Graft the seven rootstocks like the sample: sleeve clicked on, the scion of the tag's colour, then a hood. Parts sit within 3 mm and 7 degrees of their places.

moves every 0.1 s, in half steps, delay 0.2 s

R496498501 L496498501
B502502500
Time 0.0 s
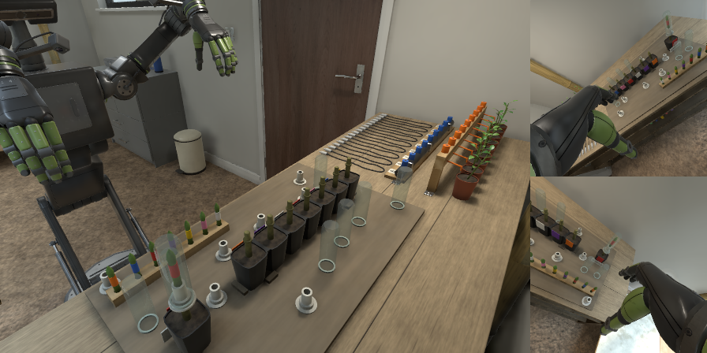C531 R409559359499600500569501428096t515488623i521606624m504606625r487607622l472604602e323541364 L463543461500600500430500571096t515512623i521394624m504394625r487393622l472396602e423514549

B509507501
B518514503
B526521505
L512504498 B534528505
B540533506
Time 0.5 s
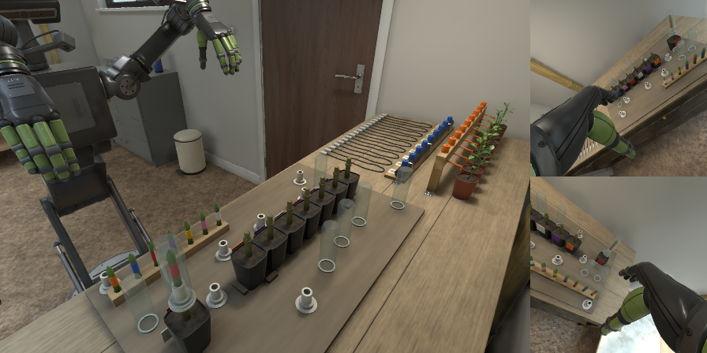C531 R415559359500600500570500428096t515488623i521606624m504606625r487607622l472604602e328541364 L468542461500600500430501571096t515512623i521394624m504394625r487393622l472396602e428514548

B545537507
B549540508
B550541508
B551542508
B550541508
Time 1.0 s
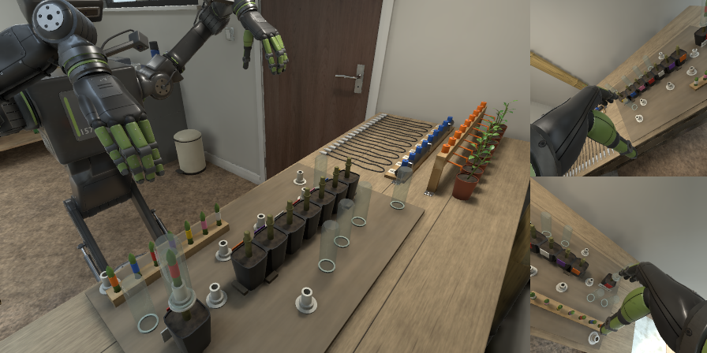C531 R450560358499600500572501430096t515488623i521606624m504606625r487607622l472604602e360541360 L501543461500600500428500569096t515512623i521394624m504394625r487393622l472396602e455514547

B547539507
B543535507
B538531506
B532526505
B524520503
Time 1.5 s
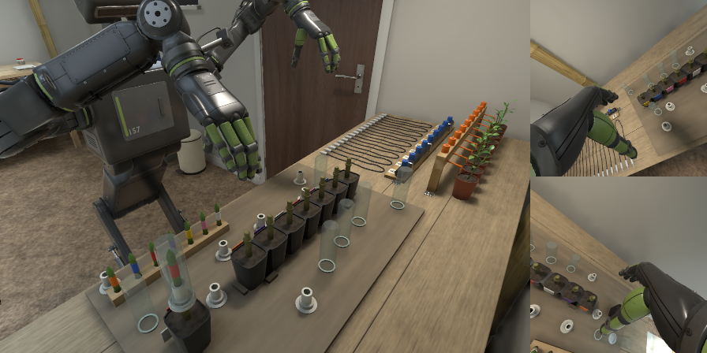C531 R487560358499600500574501432096t515488623i521606624m504606625r487607622l472604602e397541358 L535543463499600500426500567096t515512623i521394624m504394625r487393622l472396602e487514548

B515512502
B507506501
hold
hold
hold
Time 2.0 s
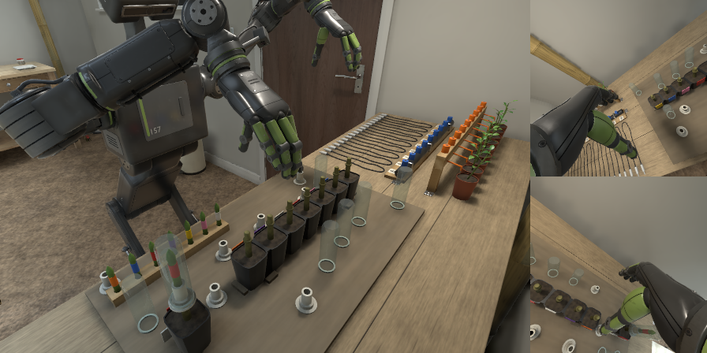C531 R500560358499600500574501433096t515488623i521606624m504606625r487607622l472604602e412541357 L547543463500600500425500566096t515512623i521394624m504394625r487393622l472396602e501514548

hold
hold
hold
hold
hold
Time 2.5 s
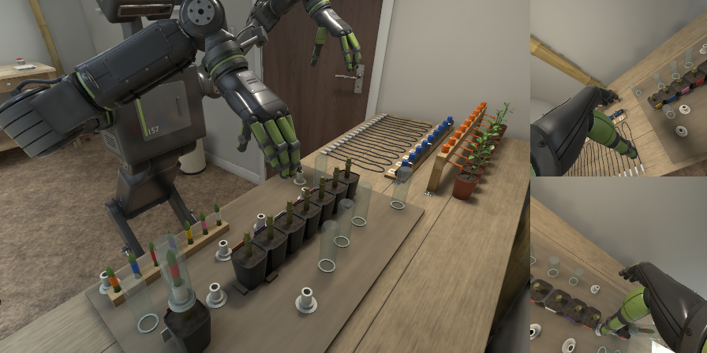C531 R500560358499600500574501433096t515488623i521606624m504606625r487607622l472604602e413541357 L547543463500600500425500566096t515512623i521394624m504394625r487393622l472396602e501514548

hold
hold
R500500502502500500500
R503502508506500497500
R506506515511500494500
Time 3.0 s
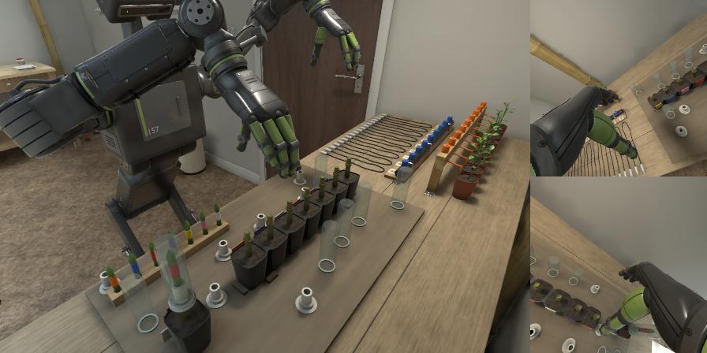C531 R500559358499600500574501433096t515488623i521606624m504606625r487607622l472604602e413541357 L547543463500600500425500566096t515512623i521394624m504394625r487393622l472396602e501514548

R511510523519502491500e500508498
R517512532526504486500e497512496
R520514540534506485500e499516496
R524516551542506484500e501520496
R527510559552508480500e499524494
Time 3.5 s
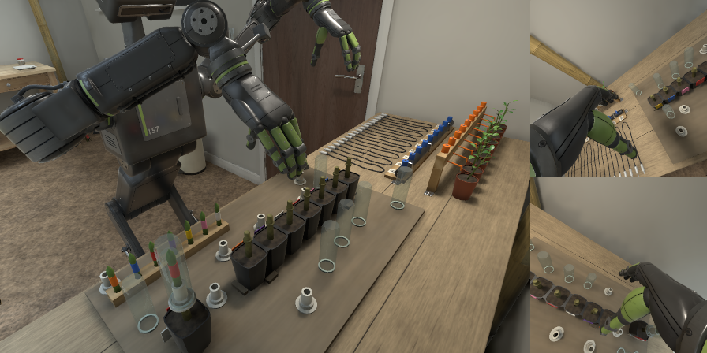C531 R504562365507598517573507432096t515488623i521606624m504606625r487607622l472604602e413543357 L547543463500600500425500566096t515512623i521394624m504394625r487393622l472396602e501514548

R528506565560512481500e497524494
R526498569568516484500e501530496
R526490571577518485500e497532494
R526478569587522487500e497536494
R523468561596524492500e497538494
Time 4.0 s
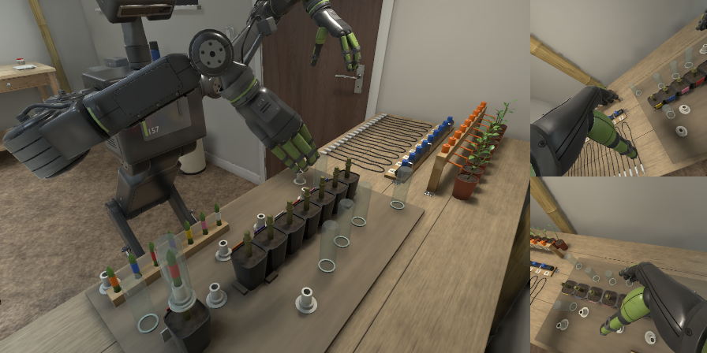C531 R513564385525573564568534435096t515488623i521606624m504606625r487607622l472604602e413549355 L547543464500600500425500566096t515512623i521394624m504394625r487393622l472396602e501514548

R520458554603526499500e499542496
R518448538612528506500e497544494
R517444518619528511500e495542497
R518444495626528518500e492544497
R517446475631526524500e492548499
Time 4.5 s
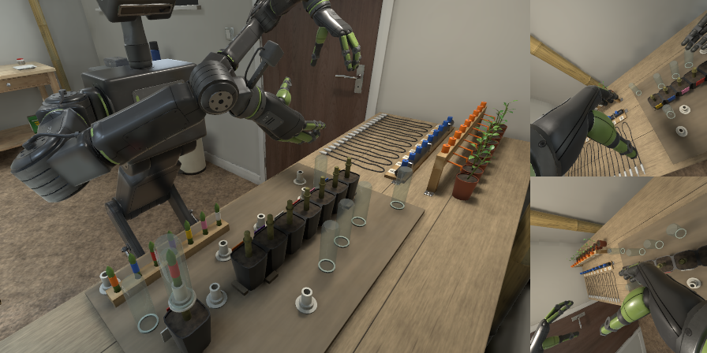C531 R520550400548493588555580476096t515488623i521606624m504606625r487607622l472604602e413559354 L547543463500600500425500566096t515512623i521394624m504394625r487393622l472396602e501514548

R516454455636524529500e492542499
R516462445638518533500e492538501
R516468443640514534500e498526502
R516474455634510533500e500512502
R516480471628506534500e504494501
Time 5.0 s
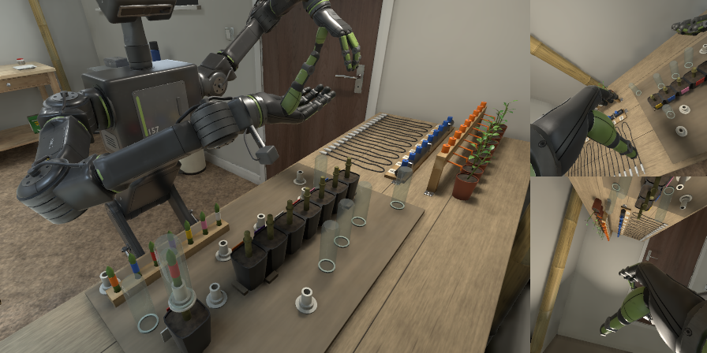C531 R527536389573437528538570561096t515488623i521606624m504606625r487607622l472604602e410570353 L547543463500600500425500566096t515512623i521394624m504394625r487393622l472396602e501514548

R517492490622502535500
R514506502615504538500
R511524508609506541500
R504542514603508542500
R497560519597512545500e510468503
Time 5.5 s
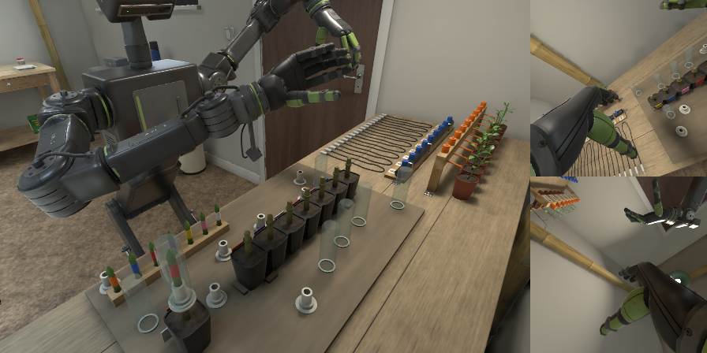C531 R533535381590478462534481592096t515488623i521606624m504606625r487607622l472604602e411567354 L547543464500600500425500566096t515512623i521394624m504394625r487393622l472396602e501514548

R489570524591516545500e510464503
R480576527583520547500e509464505 Le502498500
R468580529576524548500e505466503
R457584526570528549500e507470505
R449578526559532546500e509470507
